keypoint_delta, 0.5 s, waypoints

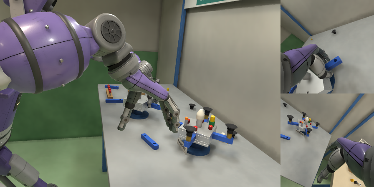R 29 217 438, 0 100 0, 98 0 21, 96, tips 15 -12 123, 21 106 124, 4 106 125, -13 107 122. L 86 382 1015, -3 100 4, -53 2 -85, 36, tips 15 -21 124, 23 -72 125, 6 -72 126, -10 -40 65. Base. Camera 468, 2 31 95, 100 -6 0

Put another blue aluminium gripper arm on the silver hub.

Rt500500500r500500500 L501393485498499498505499504t500500500i500501500m500500500r500500500 B500500500
